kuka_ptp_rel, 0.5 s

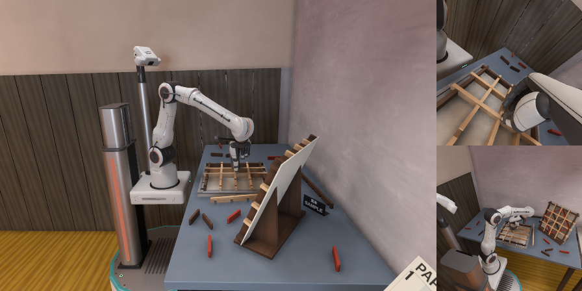R joints 29 11 105 1 108 -164, 466 -85 71, 0 8 -100, -3 100 8, 13, tips 21 49 177, 33 84 178, 9 84 178, -14 57 93, -30 55 83. Torso joints 350. Base. Camera 428 -1278 554, -4 96 -29, 100 3 -3

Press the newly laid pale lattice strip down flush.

PTP_REL {A1 0.23, A2 -1.01, A3 3.19, A4 1.06, A5 -2.31, A6 -0.30}
GRIP(13.7)
